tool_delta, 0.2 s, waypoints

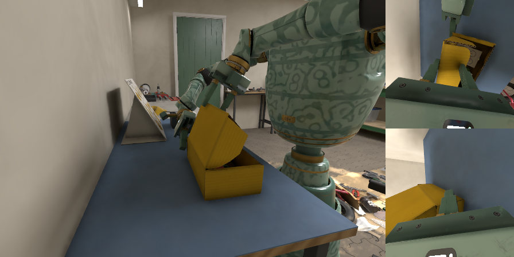R -36 232 610, -3 54 -84, -38 77 51, 0. L 61 92 568, -50 86 -10, 85 51 16, 48. Base. Camera 278, 0 27 96, 100 1 0

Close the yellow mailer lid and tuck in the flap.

R500500500500500500501 L499518516486500500499 B500500500
